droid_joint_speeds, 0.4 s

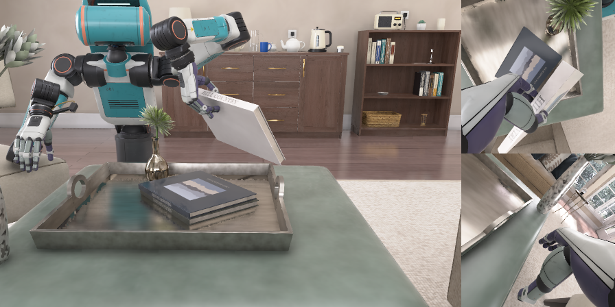R joints 54 22 -23 132 17 -113 34, 575 -131 577, 0 0 -100, 100 0 0, 93, tips 15 -10 122, 21 103 119, 4 105 123, -13 105 119, -28 102 98. L joints 152 45 -123 87 99 -109 -33, 589 378 760, -39 82 -42, -19 38 91, 22, tips 16 -33 121, 21 -71 123, 3 -69 125, -13 -64 119, -28 -91 104. Torso joints 17. Camera 1733 437 912, -97 -1 -26, -1 100 0

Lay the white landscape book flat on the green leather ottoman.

[0.01, 0.00, 0.00, 0.00, 0.00, 0.00, 0.00, 0.00, 0.000, 0.000, 0.000, 0.000, 0.000, 0.000, 0.000, 0.000, 0.000, 0.000, 0.000, 0.000, 0.000, 0.000, 0.000, 0.18, 0.76, -0.03, 0.71, -0.46, -0.03, -0.34, 0.92, -0.003, 0.010, 0.007, 0.001, -0.004, 0.001, 0.000, 0.000, 0.000, 0.000, 0.005, -0.001, -0.001, 0.005, 0.002, -0.002]
